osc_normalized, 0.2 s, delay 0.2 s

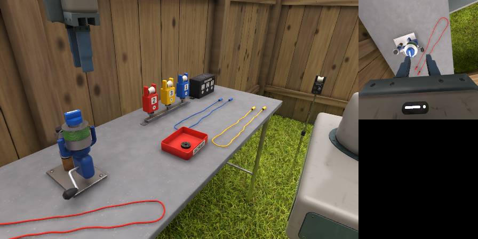R 592 230 1077, 1 0 -100, -96 28 -1, 36. Camera 185 500 1181, 48 -75 -45, -83 -55 2

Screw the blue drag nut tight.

[0.001, -0.001, 0.000, 0.000, 0.000, -0.001, 0.34]
